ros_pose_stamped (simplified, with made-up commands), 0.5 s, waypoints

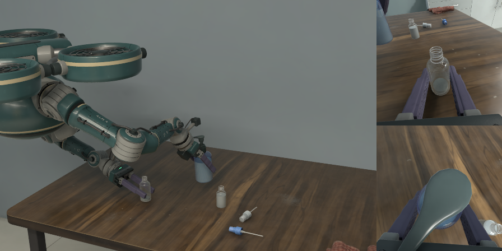R 467 -330 845, 64 0 -77, -1 -100 -1, 59. L 275 -245 781, 24 -91 -34, -97 -26 0, 34. Camera -661 -1535 1539, 62 72 -31, 75 -66 -2
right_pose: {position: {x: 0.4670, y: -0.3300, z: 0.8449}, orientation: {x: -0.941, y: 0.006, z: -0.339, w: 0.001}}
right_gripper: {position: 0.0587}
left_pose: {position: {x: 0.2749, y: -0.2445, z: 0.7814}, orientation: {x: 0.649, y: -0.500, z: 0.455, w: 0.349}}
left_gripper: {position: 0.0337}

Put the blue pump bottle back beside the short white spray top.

right_pose: {position: {x: 0.4965, y: -0.4596, z: 0.8386}, orientation: {x: -0.930, y: 0.172, z: -0.321, w: -0.049}}
right_gripper: {position: 0.0522}
left_pose: {position: {x: 0.2750, y: -0.2447, z: 0.7805}, orientation: {x: 0.650, y: -0.500, z: 0.454, w: 0.348}}
left_gripper: {position: 0.0292}
